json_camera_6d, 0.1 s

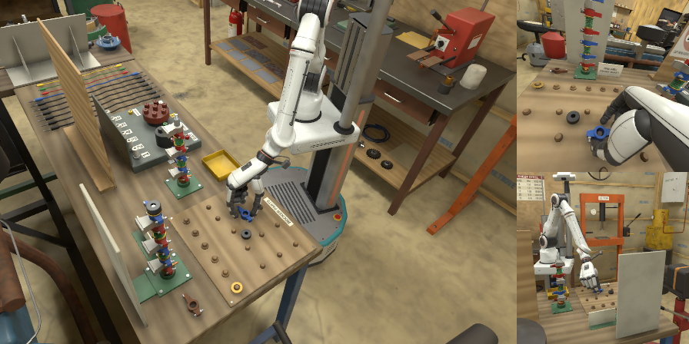R -47 141 1217, 1 92 39, -97 10 -20, 24, tips 21 35 176, 22 99 178, 9 62 105, -14 57 94, -31 55 85. Base. Camera 983, 8 -70 -71
{"arm": {"position": [-0.047, 0.141, 1.217], "rotation": [0.227, 0.378, -0.897, -0.974, 0.102, -0.203], "gripper": 0.024, "thumb": [0.021, 0.035, 0.176], "index": [0.022, 0.099, 0.178], "middle": [0.009, 0.062, 0.105], "ring": [-0.014, 0.057, 0.094], "little": [-0.031, 0.055, 0.085]}, "base": [0.000, 0.000, 0.000]}

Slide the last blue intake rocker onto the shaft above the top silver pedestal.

{"arm": {"position": [-0.047, 0.141, 1.217], "rotation": [0.227, 0.378, -0.897, -0.974, 0.102, -0.203], "gripper": 0.021, "thumb": [0.022, 0.039, 0.176], "index": [0.022, 0.095, 0.178], "middle": [0.009, 0.062, 0.105], "ring": [-0.014, 0.057, 0.093], "little": [-0.030, 0.055, 0.085]}, "base": [0.000, 0.000, 0.000]}
